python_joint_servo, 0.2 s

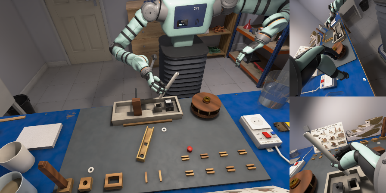R joints 14 53 -19 114 40 -33 101, 524 -222 174, 39 79 -47, 91 -41 6, 9, tips 14 27 104, 19 49 105, 4 49 105. L joints 52 78 -45 119 116 -65 -5, 425 200 211, 0 0 -100, -33 94 0, 56, tips 13 -5 105, 18 -74 105, 4 -73 105. Torso joints 253. Base. Camera 1108 -329 650, -75 1 -66, 8 99 -7
right.servo_j([0.249, 0.933, -0.333, 1.997, 0.692, -0.573, 1.758])
right.gripper.move(0.009)
right.move_thumb(0.014, 0.027, 0.104)
right.move_index(0.019, 0.049, 0.105)
right.move_middle(0.004, 0.049, 0.105)
left.servo_j([0.913, 1.354, -0.793, 2.080, 2.028, -1.128, -0.093])
left.gripper.move(0.056)
left.move_thumb(0.013, -0.005, 0.105)
left.move_index(0.018, -0.074, 0.105)
left.move_middle(0.004, -0.073, 0.105)
torso.move(0.253)
base.move(0.000, 0.000, 0.000)

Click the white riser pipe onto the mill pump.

right.servo_j([0.132, 0.732, -0.268, 1.951, 0.558, -0.336, 1.723])
right.gripper.move(0.000)
right.move_thumb(0.017, 0.060, 0.088)
right.move_index(0.016, 0.029, 0.095)
right.move_middle(0.004, 0.038, 0.099)
left.move_thumb(0.012, -0.004, 0.105)
